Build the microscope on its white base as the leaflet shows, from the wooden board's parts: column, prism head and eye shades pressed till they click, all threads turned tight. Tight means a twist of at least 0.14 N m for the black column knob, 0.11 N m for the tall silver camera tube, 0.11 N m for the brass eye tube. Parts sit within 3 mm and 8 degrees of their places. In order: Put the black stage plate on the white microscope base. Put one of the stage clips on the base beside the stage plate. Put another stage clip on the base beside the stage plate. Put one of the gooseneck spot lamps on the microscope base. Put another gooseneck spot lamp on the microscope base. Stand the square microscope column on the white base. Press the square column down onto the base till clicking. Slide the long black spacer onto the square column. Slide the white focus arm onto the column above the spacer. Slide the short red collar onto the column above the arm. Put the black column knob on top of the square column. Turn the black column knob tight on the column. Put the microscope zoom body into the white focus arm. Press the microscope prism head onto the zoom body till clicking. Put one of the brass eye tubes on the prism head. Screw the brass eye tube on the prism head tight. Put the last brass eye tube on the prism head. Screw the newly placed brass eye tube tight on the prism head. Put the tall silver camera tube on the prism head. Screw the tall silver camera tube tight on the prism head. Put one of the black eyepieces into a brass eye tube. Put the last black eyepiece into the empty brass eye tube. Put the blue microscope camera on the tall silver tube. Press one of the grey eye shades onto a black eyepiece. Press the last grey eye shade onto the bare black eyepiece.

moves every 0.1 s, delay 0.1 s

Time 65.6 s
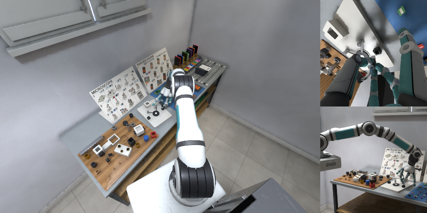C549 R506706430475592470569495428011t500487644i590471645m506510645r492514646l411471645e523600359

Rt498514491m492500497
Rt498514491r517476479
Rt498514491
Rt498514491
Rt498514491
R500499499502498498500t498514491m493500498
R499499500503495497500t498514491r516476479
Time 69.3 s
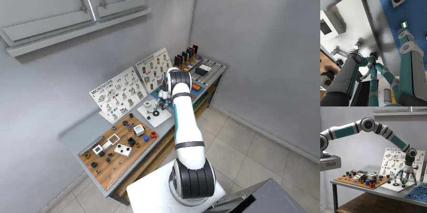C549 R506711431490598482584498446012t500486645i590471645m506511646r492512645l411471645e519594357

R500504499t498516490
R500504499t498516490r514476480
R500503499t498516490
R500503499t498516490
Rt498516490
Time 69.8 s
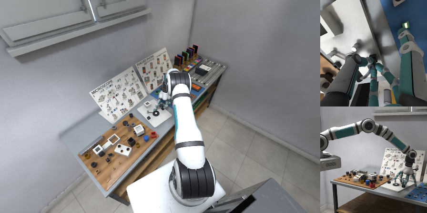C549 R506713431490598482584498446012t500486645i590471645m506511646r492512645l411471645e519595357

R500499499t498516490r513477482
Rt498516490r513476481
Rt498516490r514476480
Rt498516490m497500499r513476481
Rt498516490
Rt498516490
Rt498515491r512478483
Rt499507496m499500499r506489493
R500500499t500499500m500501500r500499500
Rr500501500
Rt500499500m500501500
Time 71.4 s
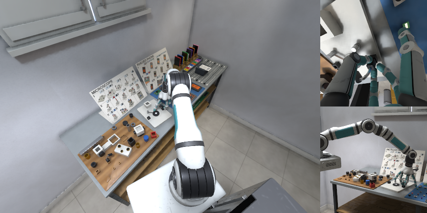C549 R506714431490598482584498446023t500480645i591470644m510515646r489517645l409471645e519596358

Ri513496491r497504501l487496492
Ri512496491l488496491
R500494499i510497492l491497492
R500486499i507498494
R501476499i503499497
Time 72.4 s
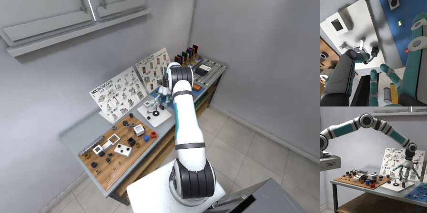C549 R506699431490598482584498446038t500472646i612464629m515521647r484522646l388464630e519587355

hold
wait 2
Rt500499500m501502500r499501500
Rt500488504i495501504m508511504r492510504l505502504
Rt500466507i486504511m520528506r480527506l514505511
Rt500449502i478507515m531542502r470542502l522507515
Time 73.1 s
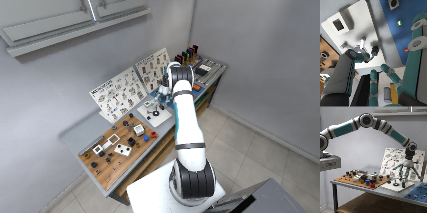C549 R506699431490598482584498446044t500470647i611464630m517524648r483524647l388464630e519586354

Rt500452496i478507513m530540496r471541496l522507513
Rr480527494
Rt500487495m509513495
Rt500495498
Rt500498499m501502499
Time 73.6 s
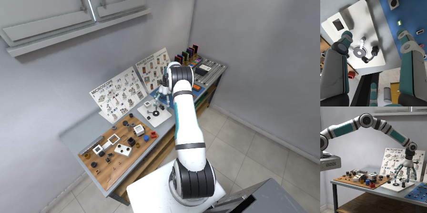C549 R506699431490598482584498446158t500412647i587472646m552571648r448571647l413472646e519586354

hold
R499497498t500507500i497501500m499498500r501498500l503501500
R496491495501497500500t500511500i493502500m497495500r503496500l506502500
R492486488501494500500t500512500i491503500m495493500r505493500l508503500
R484483479501491500500t500509500i490503500m494492500r506492500l509503500
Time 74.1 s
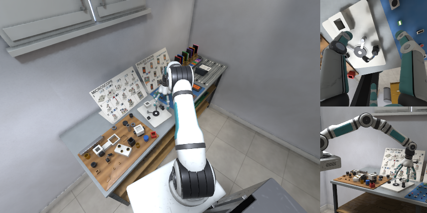C549 R505697430490598482585499447156t500416647i582473647m551570647r449570647l418473647e518584353

R476484470501489500500t500507500i490503500m494492500r506492500l510503500
R471485463502486499500t500505500i490503500m494492500r506492500l510503500
R468487459502485499500t500504500i490503500m494491499r506492499l510503499
R467488458502485500500t500504500i490504500m494491500r506492500l511503500
R467490458502485500500t500506500i489504500m494491500r506492500l511503500
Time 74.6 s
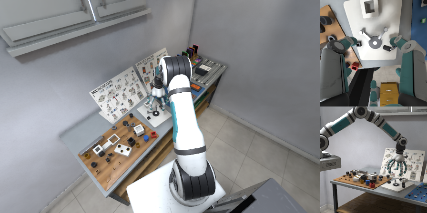C549 R491689412496599484595499470124t500429647i565479647m541556647r459556647l434479646e510565340

R467492458502485500500t500507500i489504500m493491500r506491500l511504500
R467493458502485500500t500508500i489503500m493491500r507491500l511504500
R467493459502485500500t500508500i489503500m493491500r507491500l511504500
R467493458502485500500t500508500i489504500m493491500r507491500l511504500
R467494458501485500500t500508500i489504500m493491500r507491500l511504500
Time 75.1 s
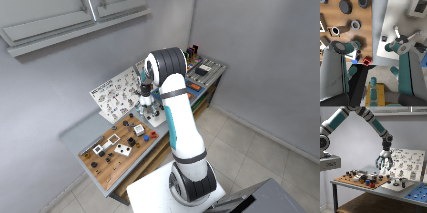C549 R474686392500599487600499495099t500438647i551483647m532544647r467545647l449483647e503556329

R468495458501485501500t500509500i489504500m493490500r507491500l511504500
R468495458502485501500t500510500i488504500m493490500r507490500l511504500
R468495458502485501500t500510500i495501500m494492500r507490500l505501500
R468496458501485501500t500511500i495501500m497496500r503495500l505501500
R468497458501485501500t500511500i497501500m498497500r503496500l504501500
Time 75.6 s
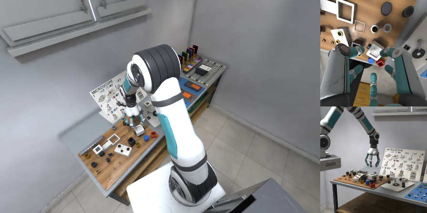C549 R456683370503600492597499524067t500453647i536489647m522530647r477531647l464489647e496549316

R467497458502485502500t500505500i498501500r502498500l502501500
R468497458502485502500t500506498i489504496m493491496r507491496l511504496
R468497458501485502500t500502500i499500500m499499500r500500499l501500500
R468497458501485501500t500502499i498501499m499498499r501499499l502500499
R468498459501485502500t500509497i490503496m494492496r506492496l510503496
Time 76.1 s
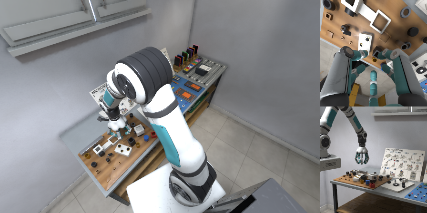C549 R438682347503600496587500550047t500464646i528491645m517524645r483524645l471491645e490545304

R468499459501485502500t500501500i503499501m502503501r498502501l498499501
R470500461501486502500t500501500i499500500m499499500r501499500l502501500
R473501464501487502500t500497502i508498503m505507503r495506503l493498503
R479502471500490502500
R485504480500493501500
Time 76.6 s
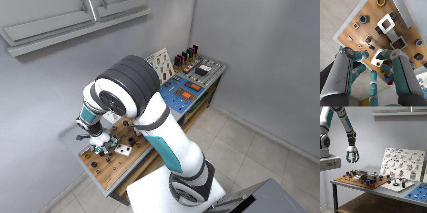C549 R421682327501600500570500571046t500467645i528491645m517524645r483524645l472491645e484546295

R493508490500496501500
R499514496
R501522499l499500500
R501527500r500501500
R501525500
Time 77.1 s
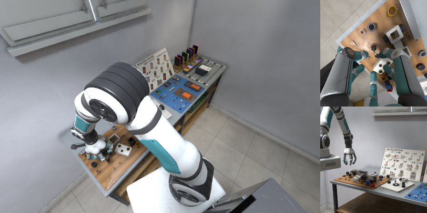C549 R417689321500600500565500576052t500466646i532490647m520528647r480527647l468490647e478549295

R502518500
R502508500
hold
hold
hold
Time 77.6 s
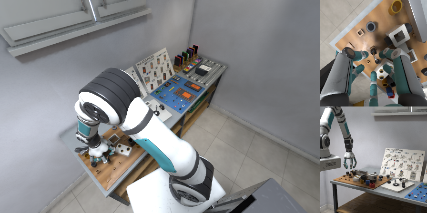C549 R417697321500600500565500576052t500466646i532490647m520528647r480528647l468490647e473553297

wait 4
R502499500
hold
hold
R500506500
R500514499
R500523499
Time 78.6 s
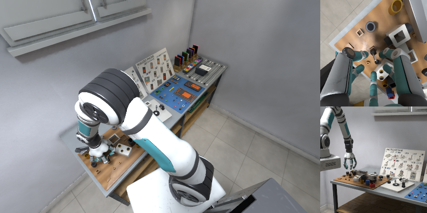C549 R417699321500600500565500576052t500466646i532490647m520528647r480528647l468490647e472554297

R501527499
R502527500
R502522500
R501516500
R501510499
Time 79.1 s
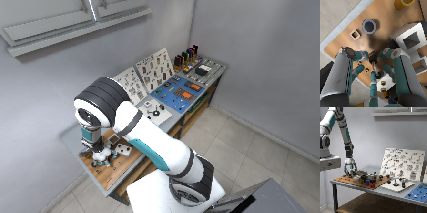C549 R417713321500600499565500576052t500466646i532490647m520528647r480528647l468490647e465562300

R502505499
hold
hold
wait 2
R500500499t500503500i497501500m498497500r502497500l503501500
R499500499t500506500i493502500m496494500r504494500l507502500
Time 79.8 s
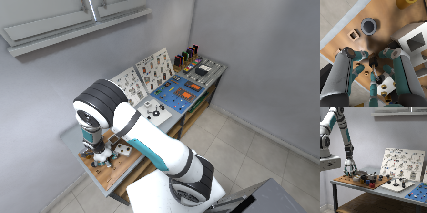C549 R417715321500600500565500576052t500466646i532490647m520528647r480528647l468490647e464564301

Rt500509500i490503500m494492500r506492500l510503500
Rt500511500i489503500m493491500r507491500l511503500
Rt500511500i489503500m493490500r507490500l511504500
Rt500511500i489503500m493490500r507490500l511504500
Rt500502499i495501498m497496498r503496498l505502498
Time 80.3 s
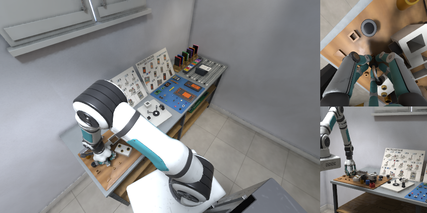C549 R416715321500600500565500576024t500480647i519494647m512516647r488516647l481494647e463564301

Rt500509495i486505492m492488492r508488492l514504492
Rt500516490i478507485m486481484r513481485l522507485
Rt500521488i474509482m484477481r515478482l527509481
Rt500520488i475508482m486479483l526508481
Rm488479484r512479484
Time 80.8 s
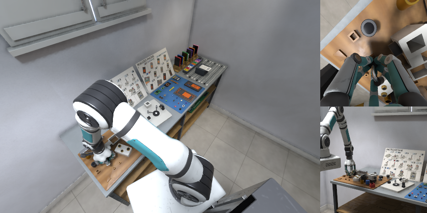C549 R416715321500600500565500576013t500484645i514496645m506512645r493512645l486496645e463564301

Rm489479484
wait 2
R501493500
R501486500i475507483m490478484r511479484l526506482
R503483501
R505482504
R510481513t500520487m491478484r510478484
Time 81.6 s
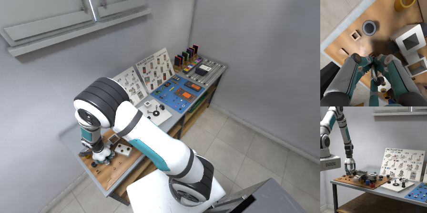C549 R417710321500600500565500576013t500484646i514496645m507512645r493512645l486496645e467560300

R516480522500501500500
R524481532500502500500
R528481538500502501500
R531483541500502501500i475507482m491478485r509478485l526507481
R532485542500502500500
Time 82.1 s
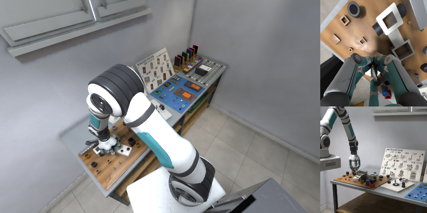C549 R426701335499600499567501575013t500484645i514496645m507512645r493511645l486496645e476554305

R531487543500502500500
R531488543500502500500m492478485r508478485
R532490543500502500500
R532491543500502500500
R532492543500502500500
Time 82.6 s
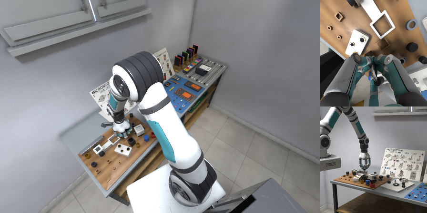C549 R442695358498600499569502572013t500484646i514496645m507512645r493511645l486496645e487551313

R532493544501502500500m493478486l527507481
R533496543501502500500
R533498543500502500500
R532500544500502500500m494478486r507478486
R532503544500502500500
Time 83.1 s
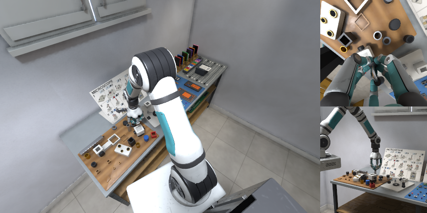C549 R459692381497600498572503569013t500484646i514496645m507511645r493511645l486496645e496554323

R532508542500502500500
R530513540501502500500
R524519532501502500500t500521486i474507481m495478486r506478486l527507480
R517524522
R509523511
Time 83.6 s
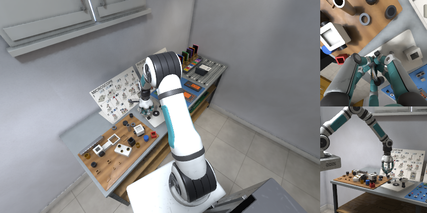C549 R474698403497600498574504567013t500484646i514495645m507511645r493511645l486496645e502563336

R503518504
R500510500
Rm496478487r505478487
R501499499
hold
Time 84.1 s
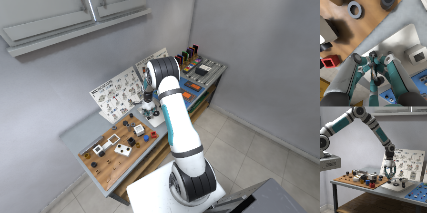C549 R477707406497600498575503566013t500484646i514495645m507511645r493511645l486496645e502569341

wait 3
Rt500522485m497478487r504478486
hold
hold
R501500499500501500500r503478487l528506479
R501502499
R500504499500501500500
R500504500500501500500m498478488
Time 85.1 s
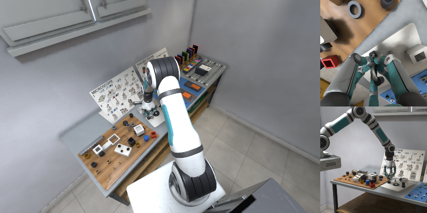C549 R477708406497600498575503566013t500484646i514495645m507511645r493511645l486495645e501570342

R501504500500501500500
R501504499
R501504499m499478488r502478488
R501504499
R501504499
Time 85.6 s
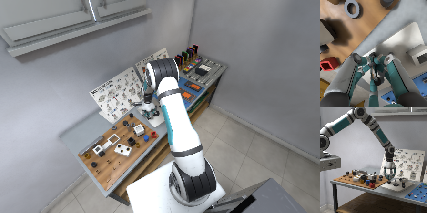C549 R477710406497600498576503565013t500484646i514495645m508511645r493511645l486495645e501571342

R501504499
R501504500
R501504500
R500504499
R500504499
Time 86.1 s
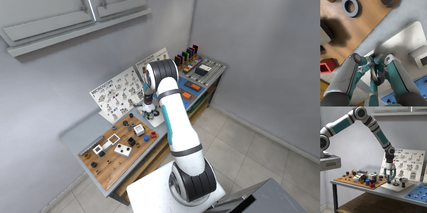C549 R477713406497600498576503565013t500484646i514495645m508511645r493511645l486495645e501573344

R501503499t500523484i473506481m500478489r501478488
R501499499
hold
hold
hold
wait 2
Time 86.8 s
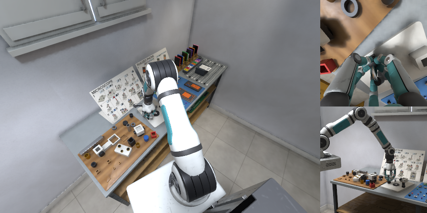C549 R477713406497600498576503565013t500484645i514495645m508511645r493511645l486495645e501573344

R501500500t500517489i481505487m499485492r501485492l521505486
Rt500505497i494501497m500495498r500495498l507501497
Rt500499500i501500500m501500500r499500500l499500500
Rm501500500r499500500
Rm501501500r499501500
Rt500500499i500500499l500500499
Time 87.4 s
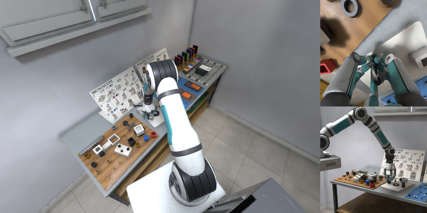C549 R477713406497600498576503565017t500481646i516495646m508513646r492512645l484495646e501573344

R501500499t500497500i503499500m503503500r498503500l497499500
Rt500492500i509497500m507508500r493508500l492497500
Rt500488500i513496500m509511500r491511500l487495500
Rt500488501i513496501m509511501r491511501l487496501
Rt500489501i512496501m508510501r492510501l488496501
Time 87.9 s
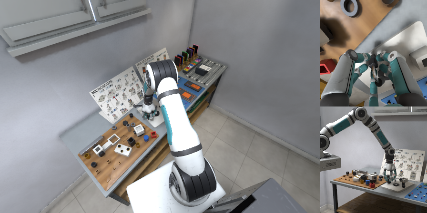C549 R477714406497600498576503565037t500471646i525492645m515521645r485521645l475492646e501574344

Rm505507501
Rt500497500
Rr498502500
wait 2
Rt500497501i504499501m502502501r498503501l496499501
Rt500485504i518494503m509513504r491513504l482494503
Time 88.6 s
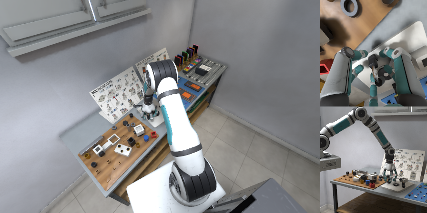C549 R477714406497600498576503565057t500463647i535489646m521529647r479529646l466489647e501573344

Rt500469504i547485501m520528504r480528504l456486501
Rt500457500i561480491m527537500r474536500l435479488
Rt500462496i554482484m523531496r477531496l447483485
Ri535489481l469490485
Rl487496491
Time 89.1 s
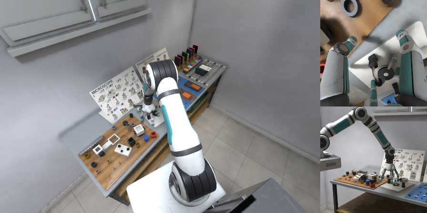C549 R477714406497600498576503565145t500419649i594469643m547565650r453565649l405469642e501573344

Ri509497492r498503499l490497492
Rl492497494
R501497499t500509500m498498500r502497500
R500492499500497501500t500512500m496495500r505494500
R500487499501494501500t500511500m494493500r506492500
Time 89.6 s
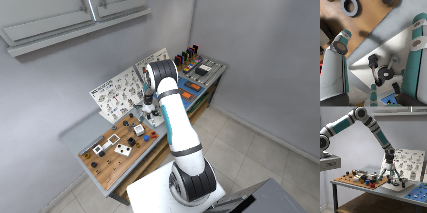C549 R477713406497600498576503565158t500412647i612464630m552572647r447572647l387463629e501573344

R499482498501492501500t500508500m494492500r506492500
R496477497501490501500t500506500m494492500r506492500
R492473495501488501500t500505500m494492500r506491500
R488473492501487501500t500504500m494492500r507491500
R484475490501487501500t500505500m494492500r507491500
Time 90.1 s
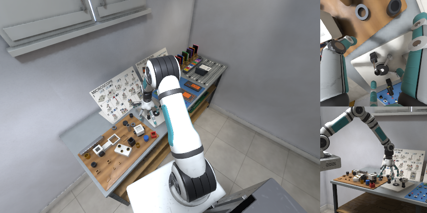C549 R474703405496600500564503577130t500427647i612463629m543560647r457559647l387463629e501566339

R480478488501486502500t500506500m494492500r507491500
R478481487501486502500t500507500m494491500r506491500
R476485486501486502500t500507500m494491500r507491500
R474489485501486502500t500508500m494491500r507491500
R474492484501486502500t500508500m494491500r507490500
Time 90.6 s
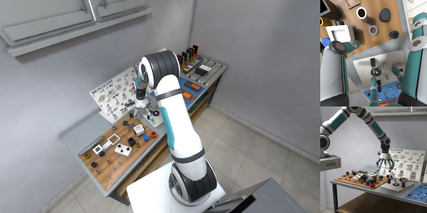C549 R463692399493600500542503591103t500436647i612463629m534547647r467546647l387463629e499559331

R474493484501486502500t500508500m493491500r507490500
R473496484501486503500t500508500m493490500r507490500
R473498484500486503500t500509500m493490500r507490500
R474499485500486502500t500510499m493490499r507490499
R473500485500486502500t500511499r503495499
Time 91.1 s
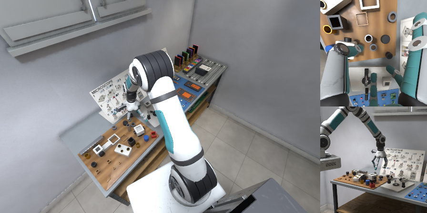C549 R448690390489599500517502599071t500449647i612463629m524533647r477531647l387463629e494557327

R473501484501486503500t500511500m496495500r503496500
R474502484500486503500t500511500m497496500
R474502484500486503500t500508500m499499500r500500501
R473503485500486502500t500505498i499500501m496494498r504495498l501500501
R473504485500486502500t500501500i501500500m499499500r501499500l500500499
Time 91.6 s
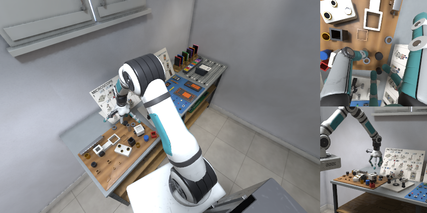C549 R432691381485599497488502599048t500466646i612463629m518525647r482525647l387463629e486560324

R474505484500486503500t500503501
R474506484499486503500t500506498i499501501m497497498r503496498l501500500
R474506485499486503500t500500501i499500500m500501500r499501500l498499498
R474507485499486502500t500501500i500499500m500499500r499500500
R474507485500486502500t500499501i501499499m502502501r498503501
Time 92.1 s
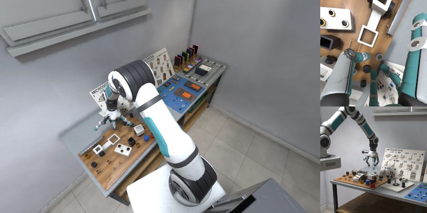C549 R418695374483598492465502593039t500471645i611464630m516522645r484522645l391464633e480564323

R475508485500486503500l496499496
R475508485499486503500
R475508486498486502500
R475509485499486502500
R476510486499487502500
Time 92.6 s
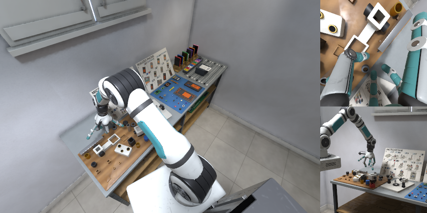C549 R404699366483597486441501581044t500470646i612463629m517524646r483524646l389464631e472571323

R478510487499488502500
R482509489499490502500
R486508491499492502500
R491507495499494501500
R497507498
